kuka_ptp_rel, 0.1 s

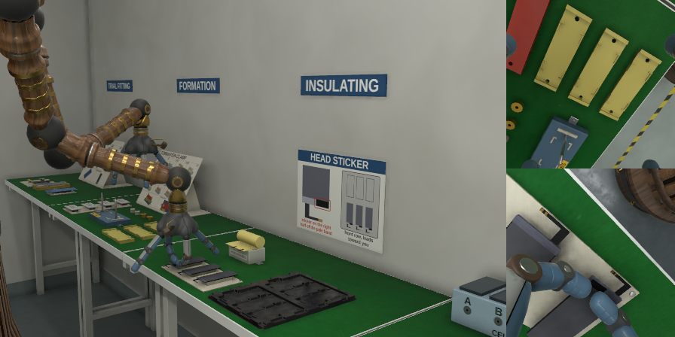R joints -87 40 110 84 -36 -75 -122, 512 -26 22, -2 6 -100, -27 96 6, 6, tips 0 -13 163, 146 0 158, 0 13 163, -146 0 157. L joints -38 10 75 112 -10 -115 49, 478 471 221, 0 0 -100, 0 -100 0, 195, tips 0 110 179, 110 0 179, 0 -110 179, -110 0 179. Torso joints 632. Camera 168 -1693 591, 34 93 -15, 94 -34 0

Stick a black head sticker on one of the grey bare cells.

R: PTP_REL {A1 0.09, A2 -0.11, A3 -0.03, A4 -0.27, A5 0.06, A6 0.17, A7 0.07}
R: GRIP(6.9)
